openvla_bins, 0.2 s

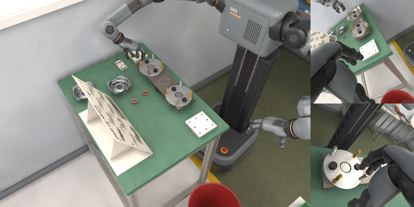R -111 -253 1446, 8 63 77, 100 -1 -10, 64, tips 16 6 124, 27 87 124, 6 87 125, -13 40 67. L 428 125 1015, 3 62 78, 68 56 -47, 96, tips 17 13 122, 29 -106 123, 6 -107 125, -18 -107 121. Base. Camera 1124, -3 -62 -78

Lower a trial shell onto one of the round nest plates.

109 139 115 126 84 74 169 128 128 128 128 128 128 128 128 128 128 128 128 128 128 128 128 128 128 255 128 128 128 128 128 128 128 128 128 128 128 128 128 128 128
